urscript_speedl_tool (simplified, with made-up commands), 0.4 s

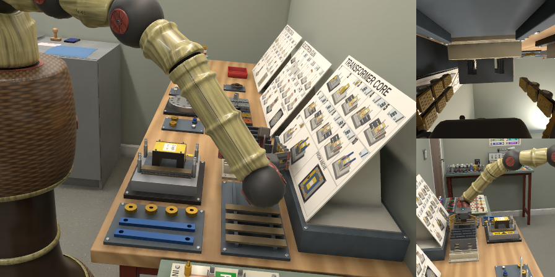R 150 424 906, 4 18 98, -100 0 4, 131. Base. Camera 498, 4 41 91, 100 -9 0

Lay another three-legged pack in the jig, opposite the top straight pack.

speedl(in_tool([0.002, 0.002, 0.038, 0.00, 0.00, 0.00]), a=5)
rq_move(2)
set_base([0.000, 0.000, 0.000])
